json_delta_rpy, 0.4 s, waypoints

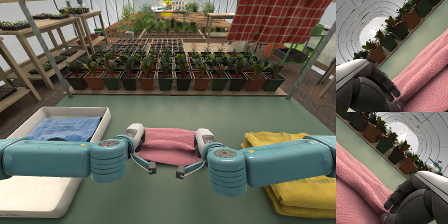R 502 -104 35, 30 0 -95, 95 -7 30, 7, tips 15 36 123, 21 58 125, 4 58 125. L 524 98 36, 30 0 -95, -95 7 -30, 9, tips 15 -35 123, 21 -59 126, 4 -60 125. Base. Head 0 40. Camera 205 0 452, 77 0 -64, 0 -100 0

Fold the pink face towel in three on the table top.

{"right": {"position": {"x": -7.7, "y": 0.4, "z": 2.2}, "rotation": {"roll": -0.1, "pitch": 17.8, "yaw": -0.1}, "grip": 0.24, "thumb": {"thumb_x": -0.1, "thumb_y": -8.0, "thumb_z": 0.7}, "index": {"index_x": 0.5, "index_y": 8.3, "index_z": 0.4}, "middle": {"middle_x": 0.1, "middle_y": 8.0, "middle_z": 0.3}}, "left": {"position": {"x": -7.7, "y": 0.5, "z": 2.2}, "rotation": {"roll": -0.4, "pitch": 17.8, "yaw": 0.0}, "grip": 0.25, "thumb": {"thumb_x": -0.3, "thumb_y": 7.6, "thumb_z": 1.3}, "index": {"index_x": 0.0, "index_y": -6.9, "index_z": 0.1}, "middle": {"middle_x": -0.1, "middle_y": -5.4, "middle_z": -0.1}}, "base": {"forward": -0.1, "left": 0.0, "turn_left": 0.0}}
